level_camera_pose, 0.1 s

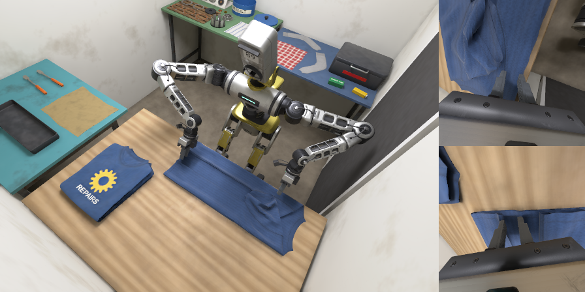R -103 1027 692, -23 91 -35, 50 42 76, 25. L 385 1024 508, -23 91 -35, 50 42 75, 25. Base. Camera 1841, 7 80 60, 100 -8 0
R474757423477591465550542576025 L596756377477591465550542575025 B500500500

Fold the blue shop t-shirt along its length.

R476757425481594471552534578025 L597756379481594471552534578025
